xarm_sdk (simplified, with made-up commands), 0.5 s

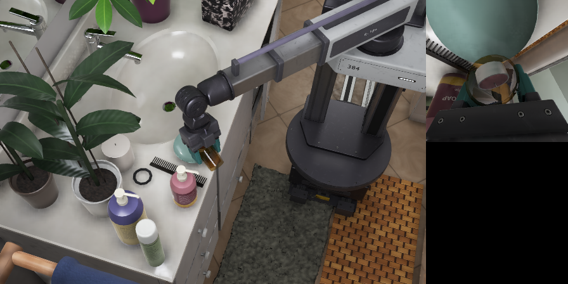R 557 -378 55, 16 23 -96, -82 58 0, 53. Base. Camera 1242 -103 1257, -51 -19 -84, -31 95 -2
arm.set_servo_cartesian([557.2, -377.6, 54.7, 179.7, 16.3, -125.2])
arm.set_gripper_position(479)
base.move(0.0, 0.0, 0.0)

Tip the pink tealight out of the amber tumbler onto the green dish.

arm.set_servo_cartesian([556.9, -377.8, 62.8, 179.8, 24.1, -125.2])
arm.set_gripper_position(389)
base.move(-0.1, 0.0, 0.0)
